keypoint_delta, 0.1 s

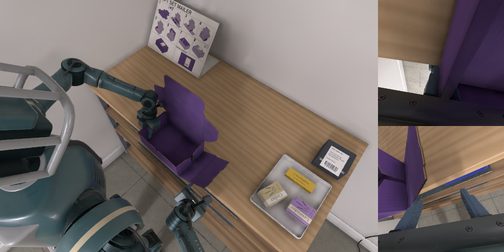R 17 919 283, 30 74 60, 65 30 -70, 75. L -208 948 572, -17 96 -23, 70 -4 -71, 9. Base. Camera 1811, -1 84 55, 100 2 0

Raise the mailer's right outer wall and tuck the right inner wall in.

R510468508476497500466512511 L500513498483499509497497497 B500500500
